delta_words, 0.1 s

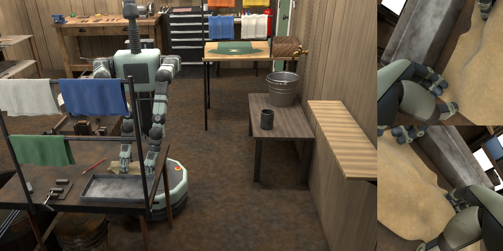R -360 991 1416, -1 100 1, -13 1 -99, 81, tips 13 -10 103, 18 88 104, 3 88 105, -10 88 102. L -232 987 1354, 8 98 17, 41 -19 89, 23, tips 12 -22 105, 18 -59 106, 3 -57 105, -11 -57 102. Base. Camera 1724, -2 47 88, 100 4 0

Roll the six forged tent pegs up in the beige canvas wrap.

R near 3 tipaway 0 close 3t500505501i500496501m500498501r500500499 L up 3 away 2 tipaway 0 open 1t500500500i500497501m500500500r500500500 B500500500
